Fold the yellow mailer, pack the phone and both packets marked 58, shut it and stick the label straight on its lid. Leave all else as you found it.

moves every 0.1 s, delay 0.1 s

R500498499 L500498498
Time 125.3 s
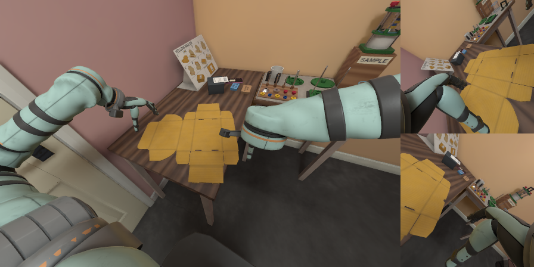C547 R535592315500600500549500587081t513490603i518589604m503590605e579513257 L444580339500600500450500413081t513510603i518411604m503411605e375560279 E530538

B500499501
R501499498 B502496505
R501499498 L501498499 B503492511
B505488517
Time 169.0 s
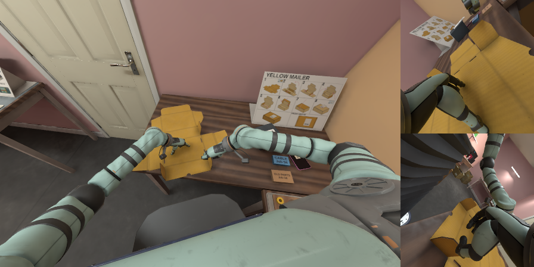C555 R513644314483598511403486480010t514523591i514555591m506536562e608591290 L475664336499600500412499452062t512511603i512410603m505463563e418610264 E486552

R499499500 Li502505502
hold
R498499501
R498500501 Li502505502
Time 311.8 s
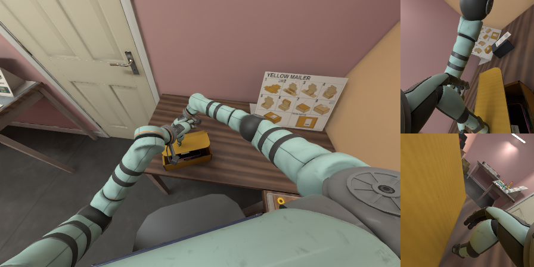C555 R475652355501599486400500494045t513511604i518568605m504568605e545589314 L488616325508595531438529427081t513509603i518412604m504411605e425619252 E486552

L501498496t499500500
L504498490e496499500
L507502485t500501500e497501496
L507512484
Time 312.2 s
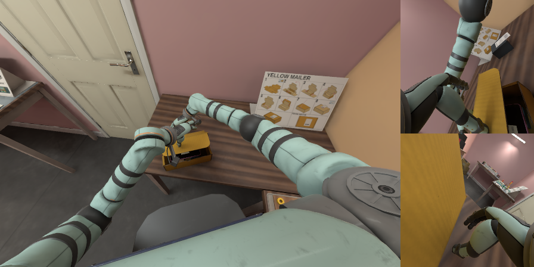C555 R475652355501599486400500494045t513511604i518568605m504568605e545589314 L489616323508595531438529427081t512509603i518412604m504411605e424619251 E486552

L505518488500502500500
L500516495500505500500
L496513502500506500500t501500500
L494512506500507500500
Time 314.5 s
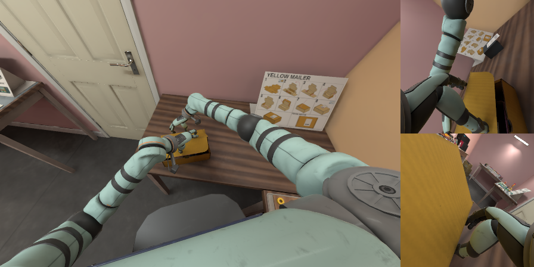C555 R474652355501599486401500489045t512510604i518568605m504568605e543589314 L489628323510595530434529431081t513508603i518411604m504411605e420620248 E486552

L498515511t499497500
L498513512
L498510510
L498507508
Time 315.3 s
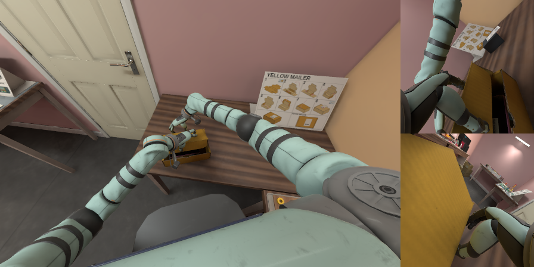C555 R474652355501599486401500489045t511510604i517568605m504568605e542589314 L488635329510595530434529431081t515507603i518411604m504411605e419619249 E486552

Rt503500500 L500499500
hold
Rt503500501 Lt495497500
Rt503500501
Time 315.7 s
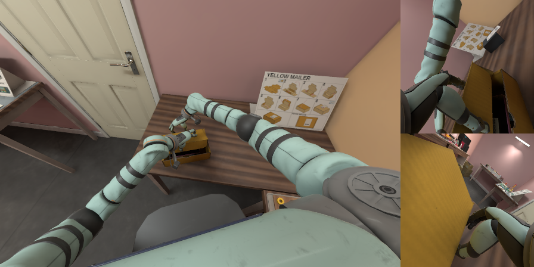C555 R474652355501599486401500489045t512510604i517568605m504568605e542589314 L488635329510595530434529431081t514507604i518411604m504411605e419619249 E486552

Lt495497500
Rt504500500
Ri501500500
hold
hold
Lt495498500
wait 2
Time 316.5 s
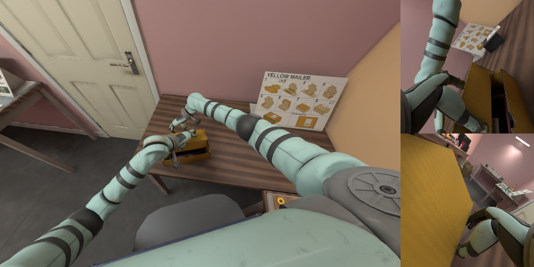C555 R474652355501599486401500489045t512510605i518568605m504568605e542588314 L488635329510595530434529431081t513507603i518411604m504411605e419619249 E486552

Lt495497500
Rt504501500
hold
Lt496498500
hold
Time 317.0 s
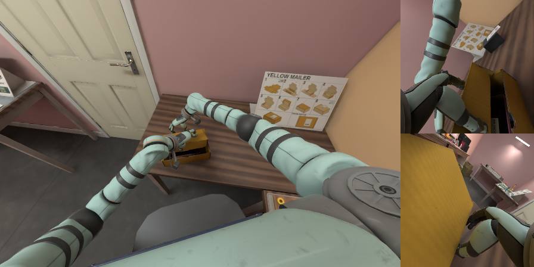C555 R474652355501599486401500489045t513511604i517568605m504568605e542588314 L488635329510595530434529431081t513506603i518411604m504411605e419619249 E486552

Rt504500500
hold
Lt497498500
Ri499500500
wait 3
Ri501500500
Lt498498501
L502503499
L503508497500500500500
L503509493t498498500
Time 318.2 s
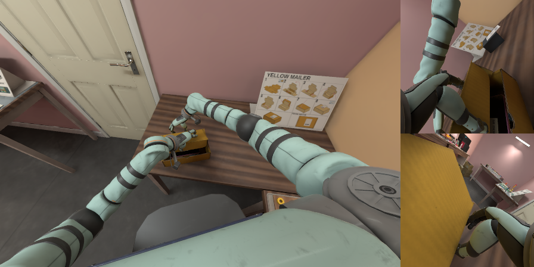C555 R474652355501599486401500489045t513510604i518568605m504568605e542588314 L488637329510595530434529430081t512508603i517411604m504411605e420619248 E486552

L503509490500500500500
L504509486493501503500
L505509483485501507500
L504512487481501509500i503503501
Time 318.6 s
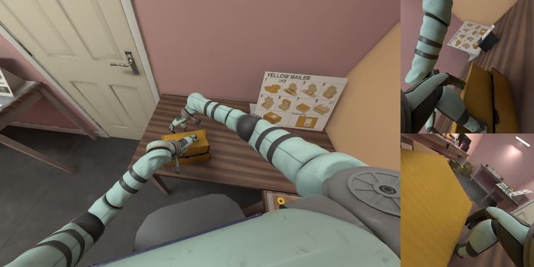C555 R474652355501599486401500489045t516510604i518568605m504568605e543589314 L490641323506598520433518428081t513507603i516408603m504410605e422620248 E486552

Rt498500500 L503516494482502509500i503504502
Rt497500500 L502511498488501506500t500499500
Lt500500501m500501501
Rt498500500 L500499498t501503501i500499500
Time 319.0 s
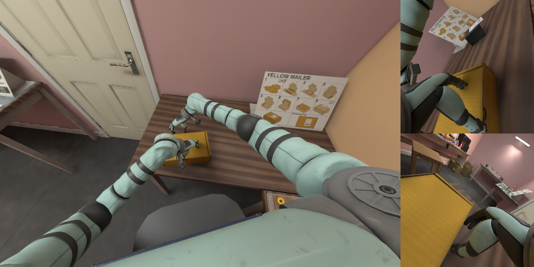C555 R474652354501599486401500489045t514510604i518568605m504568605e542589314 L490646321497600502432500427081t511505603i519412605m503410605e425618253 E486552

Lt502504500i499499499
Lt501504500
hold
Lm501503501
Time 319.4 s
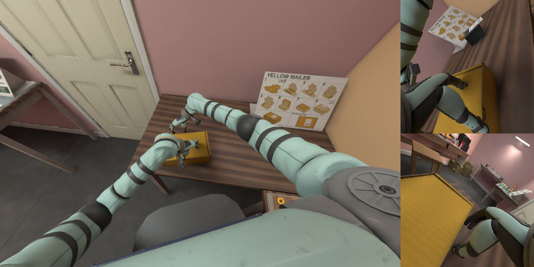C555 R474652354501599486401500489045t513510604i518568605m504568605e543589314 L490646321497600502432500427081t512510603i518414605m503409605e425618253 E486552

R501488501501501500500t500505500i500495500m500496500 L500495499t500495501i500502500m501507500
R501464504502503500500m500491500 L498484499t500494501i500503500
R509450504503507501500t500505500i500495500m500496500 L495476499i500502500
R528455498506513503500t500504500i500495500m500496500e564488507 L491478498i500499499m500505500
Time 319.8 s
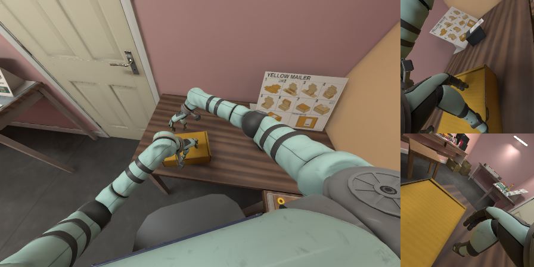C555 R475639356501599489400500495036t513514605i518564605m504562605e552585317 L489641321497600502432500427076t512506604i518420607m504415605e424617254 E486552

R546469490508518504500t500504500i500495500m500497500 L488484498t501498500i500497498m500505500
R557485484508519504500t500504500 L485489500t500498500i500497498m500505500
R562496483507519504500t500501500i500499500m499500500 L485493506500502499500t500498500i500492498m500505500
R562499482507519504500t500508499i500495499m500498500 L486495516501506497500t500498499m500505500
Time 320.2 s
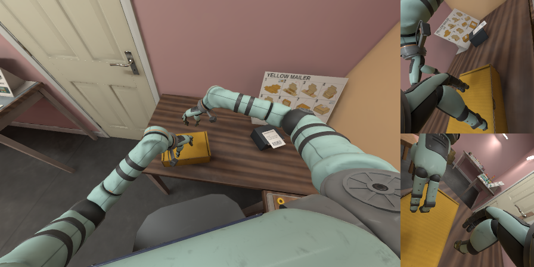C555 R498631352494600503403493522029t513518605i518559605m504560605e586583312 L482636322498600502431500428069t513503605i517420607m504421605e418616255 E486552

R560499482508520504500t499500500i499500500m500501500 L487495523502509496500t500496500m500505500
R560499483508520504500t500506499i500496499m500498500e556499453 L487496525503510495500t500496500m500505500
R560499483508519504500t500499500i500502500m500499500 L488496525503511495500t500495500m500505500
R561500482509519504500t500499500 L489495525503511495500t500496500m500505500e499490514
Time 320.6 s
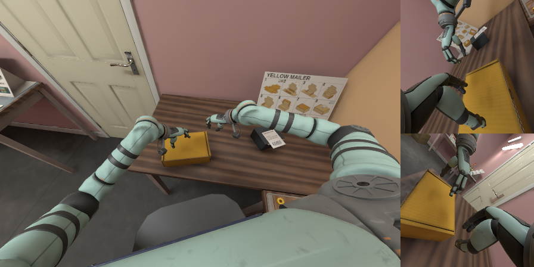C555 R524631345490598518414483548023t513522604i518556605m503559605e612582291 L478635333505600505421507440066t513499605i518413605m504427605e415611261 E486552

R561500483509520503500i500502501 L489495525502510495500t500496500m500505500
R561500483508520503500 L489496525502510495500t500496500m500505500
R560500483509520503500 L488496525503510495500t500496500m500505500
R560500484509520503500e515508429 L488496525503510495500t500496500m500505500
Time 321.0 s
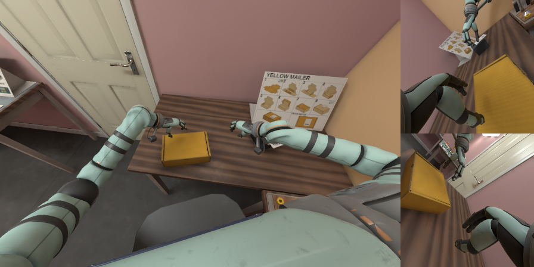C555 R550631339492594533433470568026t513520604i518559606m504558605e626579265 L473633345514599507413516453059t513494605i518413605m504433605e415605268 E486552

R560500484509520503500 L488496524503511495500t500496500m500505500
R561500483509520503500 L488495525503511495500t500496500m500505500
R561503482509518505500 L490496521502508496500t500496500m500505500
R558510481510511508500 L495498510502504499500t500496500m500505500
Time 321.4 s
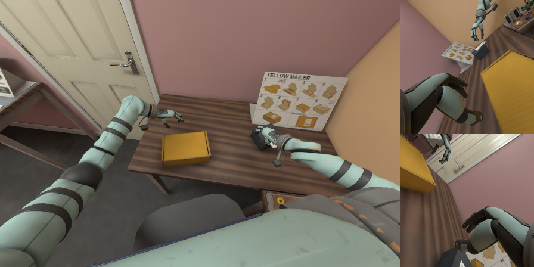C555 R576631333496589546456457579026t513520604i518559606m504558605e627583234 L469632356523597507408524468051t513490605i518413605m504438605e420597277 E486552

R555516479511505511500 L498498502501501500500t500496500m500505500
R554519479511503512500 Lm500505500
R545517483509502510500 Lt500497500m500505500
R524509490504501506500 Lt500497500m500505500
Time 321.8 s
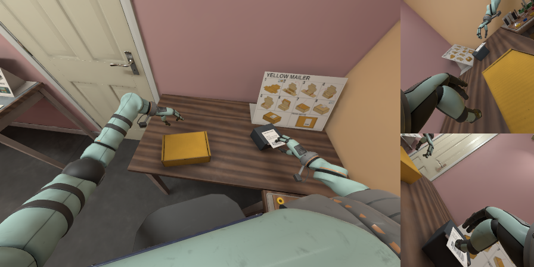C555 R598638326484579559468439573026t513520604i518559606m504558605e622585219 L468632357523597507408524469045t513486605i518413605m504444605e420597279 E486552

R507502497501501502500 Lt500497500m500505500
Lt500497500m500505500
R499498499 Lt500497500m500505500
Lt500497500
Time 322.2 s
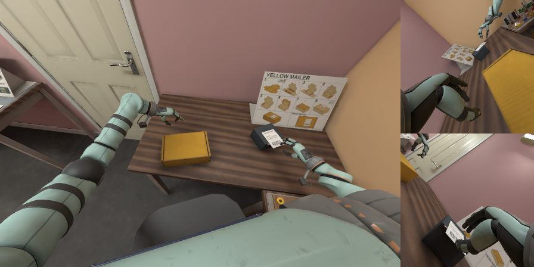C555 R599639325483578560470438572026t513520604i518559606m504558605e622585218 L468632357523597507408524469039t513483605i518413605m504450605e420597278 E486552

Lt500496500
R499498498 L499498498
L498498498t500496500
Lt500496500
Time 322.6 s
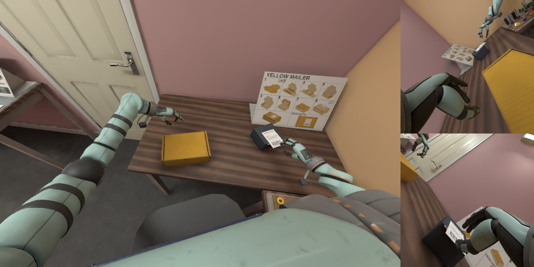C555 R599639325483578560470438572026t513520604i518559606m504558605e622585218 L468632357523597507408524469034t513479605i518413605m504452605e420597278 E486552

Lt500496500
Lt500496500
Lt499497500
Lt499497500
Lt500496500
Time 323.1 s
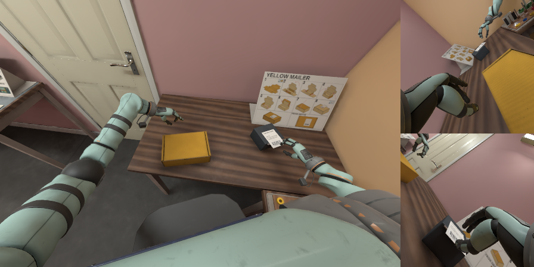C555 R599639325483578560470438572026t513520604i518559606m504558605e622585218 L468632356523597507408524469029t513474605i518413605m504452605e420597278 E486552

Lt500496500
Lt500496500
Lt500498499i500502501m500501500
Lt501490496i500509502m500505498
Lt500499500i500504500m499501500
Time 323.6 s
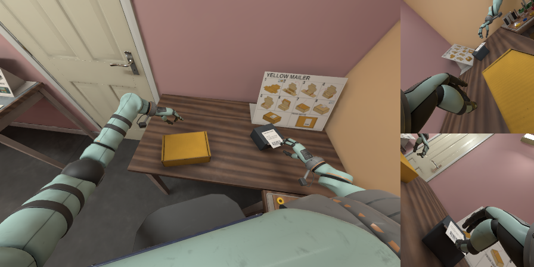C555 R599639325483578560470438572026t513520604i518559606m504558605e622585218 L468632356523597507408524469024t513470604i517414605m504453605e420597278 E486552

Li500503500
Li500501499
Li500503500
hold
Li500504500
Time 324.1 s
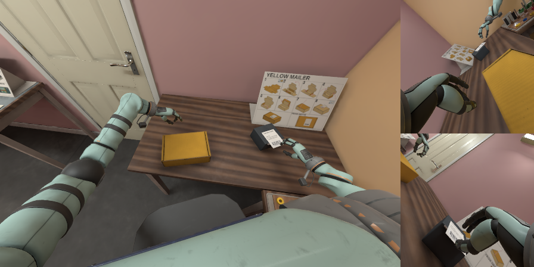C555 R599639325483578560470438572026t513520604i518559606m504558605e622585218 L468632356523597507408524469018t513469605i517423606m503453605e420597278 E486552

hold
Li500503500
Li500503500
Li500503500
Li500503500
Li500503500
Li500503500
Li500503500
Li500504500
hold
Li500504500
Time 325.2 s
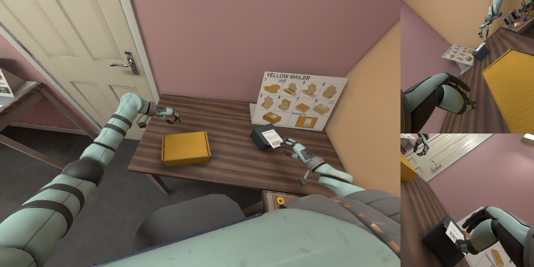C555 R599639325483578560470438572026t513520604i518559606m504558605e622585218 L468632356523597507408524469014t513469605i517432606m503453605e420597278 E486552

Li500505500
hold
Li500505500
Li500506500
R501502500501500501500 Li500506500
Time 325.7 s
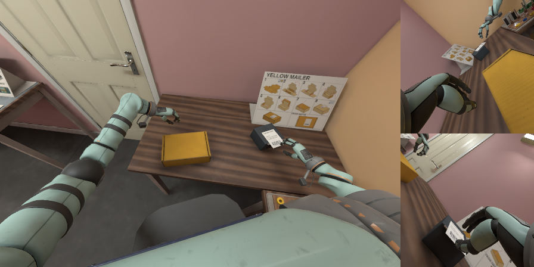C555 R599639325483578560470438572026t513520604i518559606m504558605e622585218 L468632356523597507408524469011t513469605i517437606m503453605e420597278 E486552

R507515504504501505500 Li500506500
R511525509506502507500 Li500507500
R505519512506501506500 Li501507500
R497506514506500503500 Li501507500
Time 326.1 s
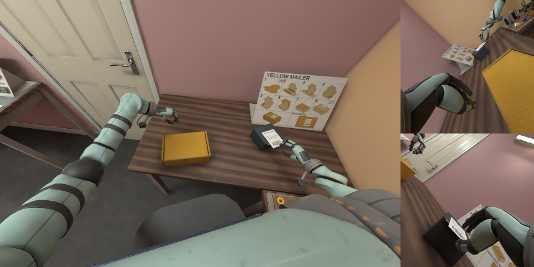C555 R602646328478573565476431569026t513520604i518559606m504558605e618594223 L468632357523597507408524469007t513469605i517445606m503453605e420597278 E486552

R494500515506500501500 Li500507499
R494499514505501501500 Lt501491497i499506498m501502499
R496498508 Lt500499500i500503500m500499500
Lt500501500
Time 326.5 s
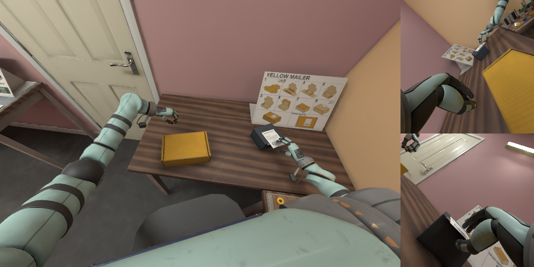C555 R600647334476567571478426563026t513520604i518559606m504558605e615599227 L468632356523597507408524469000t513466604i517453605m503454605e420597278 E486552

hold
Rt500503501i500496500m500498501
Rt500504501i500494500m500496501
Rt500505500i500494500m500496500
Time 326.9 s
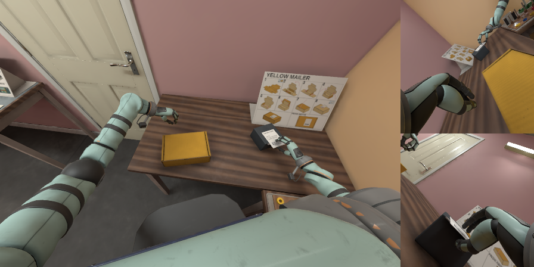C555 R600647335476567570478426563022t513522605i518556606m504557606e615599227 L468632356523597507408524469003t513469604i518453606m503453605e420597278 E486552

Rt500506500i500494500m500494500
Rt500506500i500494500m500494500
Rt500505500i500494500m500495500
Rt500506500i500493500m500494500
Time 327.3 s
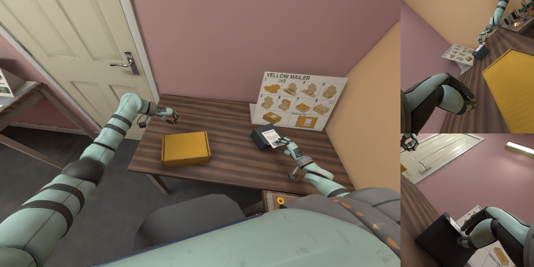C555 R600647335476567570478426563009t513528605i518549606m504550606e615599227 L468632356523597507408524469003t513469604i518453606m503453605e420597278 E486552

Rt500506500i500493500m500494500
Rt500506499i500498499
Rt500505498i499494498m500498499
Rt501509497i499492497m500497498
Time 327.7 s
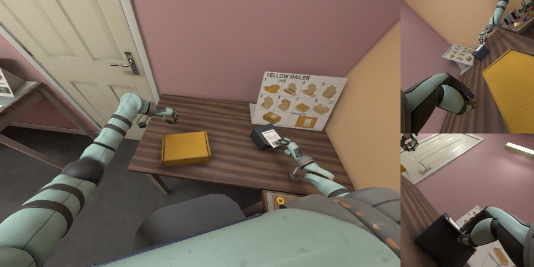C555 R600647335476567571478425563004t513530605i518546607m503548607e616599227 L468632357523597507408524469003t513469604i518453606m503453605e420597278 E486552

Rm500497497
hold
hold
R499473501498500500500t501509497
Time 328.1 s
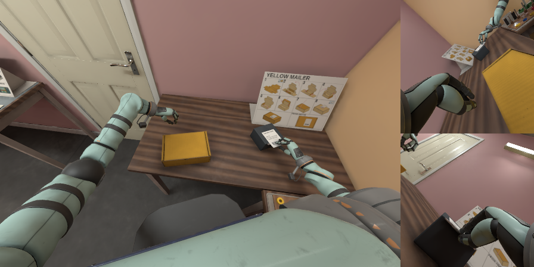C555 R600647335476567571478425563002t513531605i518545606m503546605e616599227 L468632357523597507408524469003t513469604i518453606m503453605e420597278 E486552

R498446505495500499500t501510497i500493497
R489437509492500498500t501510497i500494498m500497500
R477442512490501498500t501511496
R461456517490501498500t501512496i499494498m500496499
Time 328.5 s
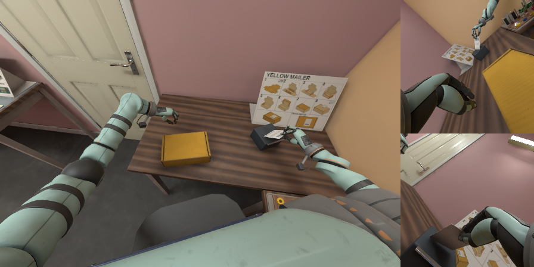C555 R595623339478575563477434571000t513534604i518541605m503545605e625584227 L468632356523597507408524469003t513469604i518453606m503453605e420597278 E486552

R448470522490501498500t501514495i499492497m500495498
R443478524489501498500
R443481524489501498500
R443483524489501497500
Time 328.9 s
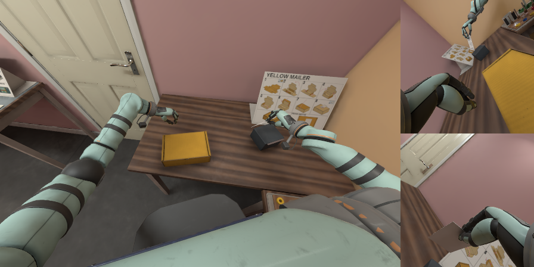C555 R572614349481585550477447582000t513534604i519541605m503544605e627585247 L468632356523597507408524469003t513469604i518453606m503453605e420597278 E486552

R443483523489501497500e487504571
R443482523489501497500
R443484520490501498500
R444496499500502499500t502513495m501495497
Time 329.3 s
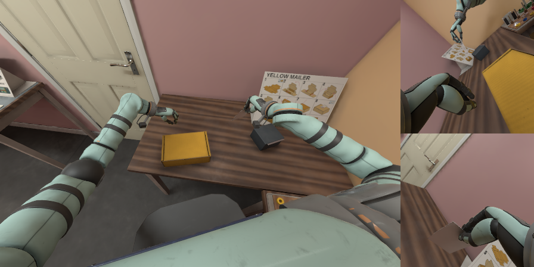C555 R547608359486592535477462590000t513534604i519541605m503544605e617589277 L468632356523597507408524469003t513469604i518453606m503453605e420597277 E486552

R446508476511503501500
R447512464516504502500
R448513463517505502500e452552478
R447514465517504502500e453542477
